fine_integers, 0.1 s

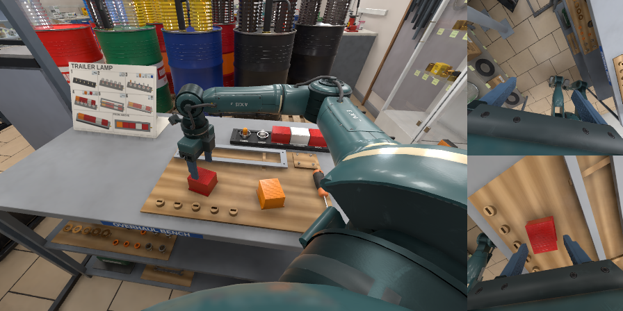R 463 -240 91, 0 -1 -100, 46 -89 1, 70. L 401 361 356, 0 -1 -100, 0 -100 1, 110. Base. Head -40 40. Camera 94 -54 474, 58 -49 -65, -64 -77 0
46311,-23957,9145,30473,7345,-93,7014,40081,36110,35577,31277,-46,-12,11000,0,0,0,-6995,7025

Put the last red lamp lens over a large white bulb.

46263,-23344,7989,30540,7252,1,7014,40039,36053,35646,31278,-50,-3,11000,-2,2,1,-6985,7022
